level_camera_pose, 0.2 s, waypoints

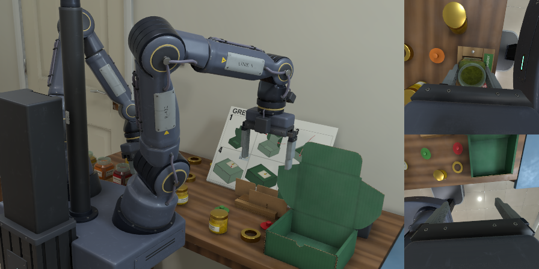R 175 394 1029, 0 100 0, 81 0 -58, 110. L -175 603 1375, 21 97 -15, -58 0 -82, 58. Base. Camera 686, 1 31 95, 100 -4 0
R544598507500600500581500442110 L456651594521597485442500418058 B500500500

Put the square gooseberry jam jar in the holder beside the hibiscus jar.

L456651594521597485442500418046
